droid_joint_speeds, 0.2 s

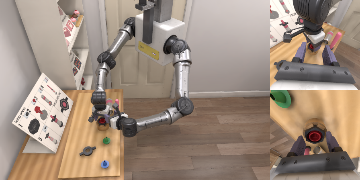R joints 70 -16 -77 38 64 -86 -163, 595 136 84, 0 0 -100, 57 -82 0, 64. L joints 49 42 -44 74 126 -77 92, 588 233 188, -3 -95 -33, -99 8 -14, 50. Torso joints 409. Base. Camera 991 884 1031, -50 -57 -65, -76 65 1

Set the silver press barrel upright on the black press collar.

[0.00, 0.46, 0.03, 0.81, 0.04, -0.24, 0.07, 0.31, 0.00, 0.00, 0.00, 0.00, 0.00, 0.00, 0.00, 0.46, 0.000, 0.000, 0.000, 0.00]
